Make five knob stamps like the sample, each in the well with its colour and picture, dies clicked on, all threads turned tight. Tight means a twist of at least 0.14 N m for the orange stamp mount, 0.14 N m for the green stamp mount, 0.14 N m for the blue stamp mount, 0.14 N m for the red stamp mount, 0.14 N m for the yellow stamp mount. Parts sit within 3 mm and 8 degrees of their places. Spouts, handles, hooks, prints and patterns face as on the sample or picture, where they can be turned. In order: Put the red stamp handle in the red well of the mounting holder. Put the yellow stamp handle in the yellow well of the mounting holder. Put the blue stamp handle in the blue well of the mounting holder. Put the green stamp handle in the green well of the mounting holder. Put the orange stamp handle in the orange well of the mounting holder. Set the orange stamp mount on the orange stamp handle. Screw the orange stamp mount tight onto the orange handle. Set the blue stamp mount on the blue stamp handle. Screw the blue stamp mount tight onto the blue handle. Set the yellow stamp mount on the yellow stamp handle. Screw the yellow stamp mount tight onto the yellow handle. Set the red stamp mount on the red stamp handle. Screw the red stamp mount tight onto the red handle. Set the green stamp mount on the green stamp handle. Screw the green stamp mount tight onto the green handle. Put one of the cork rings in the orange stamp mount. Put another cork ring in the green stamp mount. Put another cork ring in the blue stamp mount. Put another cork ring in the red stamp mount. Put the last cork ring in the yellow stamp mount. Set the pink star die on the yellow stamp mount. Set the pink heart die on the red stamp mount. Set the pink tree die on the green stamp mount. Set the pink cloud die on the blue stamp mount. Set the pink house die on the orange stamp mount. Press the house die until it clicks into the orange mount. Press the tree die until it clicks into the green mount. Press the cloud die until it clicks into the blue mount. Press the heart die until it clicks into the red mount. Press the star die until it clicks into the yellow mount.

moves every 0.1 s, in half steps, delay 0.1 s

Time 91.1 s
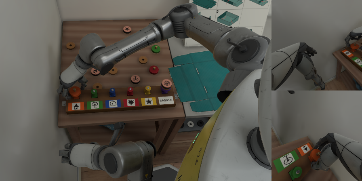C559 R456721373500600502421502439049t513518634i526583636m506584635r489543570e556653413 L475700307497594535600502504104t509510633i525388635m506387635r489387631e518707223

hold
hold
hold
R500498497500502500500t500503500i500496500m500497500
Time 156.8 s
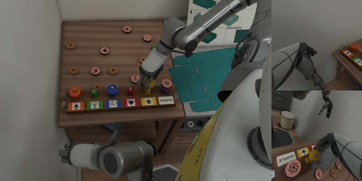C559 R532709381500600500428500431039t514522634i526576635m507577635r489547560e619611419 L475700307497594535600502504104t509510633i525388635m506387635r489387631e518707223

Rt500514497
R500516497t500514497
R499536498t500514498
R500540497t500514497
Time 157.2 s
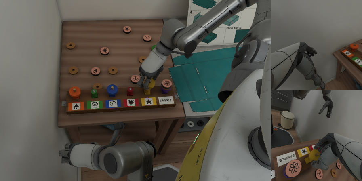C559 R532712381500600500428500431039t514522634i526577635m507578635r489547560e619612419 L475700307497594535600502504104t509510633i525388635m506387635r489387631e518707223

R502528499t500514497
R500518497t500514497
R500514497502500499500t500514497
R500510497t500514497
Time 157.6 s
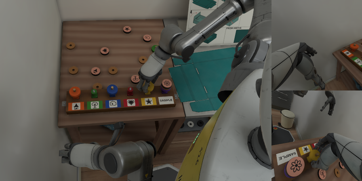C559 R531718381500600500428501431039t514522634i526577635m507578635r489547560e618619419 L475700307497594535600502504104t509510633i525388635m506387635r489387631e518707223

Rt500514498
Rt500514498
Rt500514498
R502502499500502500500t500515497i499492498m500493498
R502502499500528500500t501520496i498490498m500490497
R502504496498560501500t501521495i498489497
